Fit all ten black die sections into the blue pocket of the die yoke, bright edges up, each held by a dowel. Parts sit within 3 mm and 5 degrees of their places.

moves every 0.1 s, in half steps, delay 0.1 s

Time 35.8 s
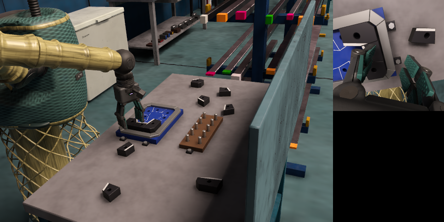C528 R455646522500600500416500446062e372546449

R485500380498558499500e406544468
R485500380497558501500e412550470
R485498380499558502500e418554476
R484500377497558501500e421552479
R484500377497558501500e430552484
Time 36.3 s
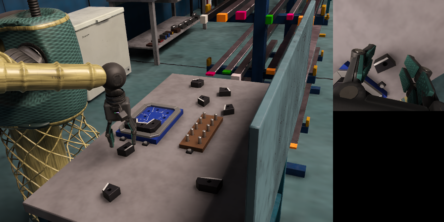C528 R450646489500600501400500498062e346560440

R485500380497558501500e439552487
R485500380497558501500e446552490
R487506385497554501500e456546493
R488516397497550501500e469540495
R492528424497536501500e479528496
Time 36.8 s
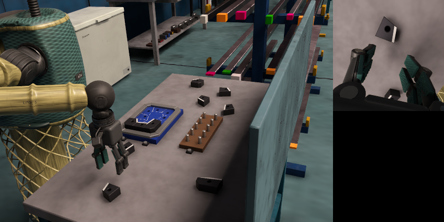C528 R446647456500600501413499549062e329575437

R494542454497522501500e495518497
R498546479497512501500e501508498
R500542496e505506498
R501528503
R501512503
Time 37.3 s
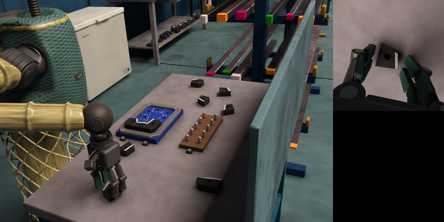C528 R445658447499600501422499562062e327580436

R499504502
hold
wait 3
R502498501
hold
hold
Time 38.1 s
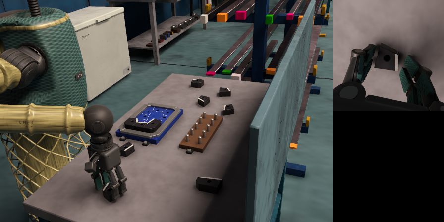C528 R445659447500600500422500562062e327580436

hold
R499498502500500500473
hold
hold
hold
